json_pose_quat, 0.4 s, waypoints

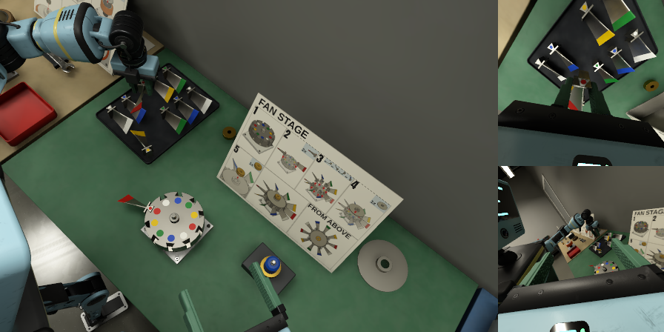R 418 -197 1266, 6 100 -7, 95 -8 -31, 110. L 491 413 994, -1 0 -100, 79 -61 0, 31. Base. Camera 369 -263 1828, 29 35 -89, 86 -50 9
{"right": {"position": [0.418, -0.197, 1.266], "rotation": [0.540, -0.606, -0.409, -0.417], "gripper": 0.110}, "left": {"position": [0.491, 0.413, 0.994], "rotation": [0.002, -0.897, -0.441, 0.002], "gripper": 0.031}, "base": [0.000, 0.000, 0.000]}

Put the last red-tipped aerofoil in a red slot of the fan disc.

{"right": {"position": [0.417, -0.197, 1.266]}, "left": {"position": [0.488, 0.342, 1.002], "rotation": [0.002, -0.998, -0.057, 0.004], "gripper": 0.000}}
